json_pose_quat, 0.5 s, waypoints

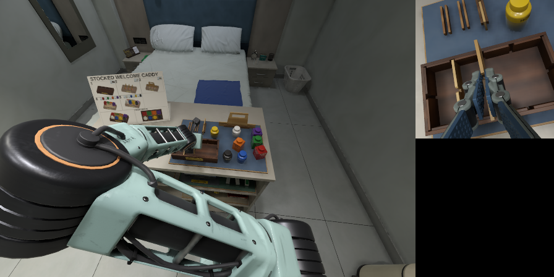R 465 264 878, 59 1 -81, 1 -100 0, 4. Base. Camera -3 144 1479, 64 8 -76, 12 -99 0
{"arm": {"position": [0.465, 0.264, 0.878], "rotation": [0.002, -0.951, -0.006, -0.308], "gripper": 0.004}, "base": [0.000, 0.000, 0.000]}

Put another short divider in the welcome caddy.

{"arm": {"position": [0.465, 0.265, 0.869], "gripper": 0.000}}
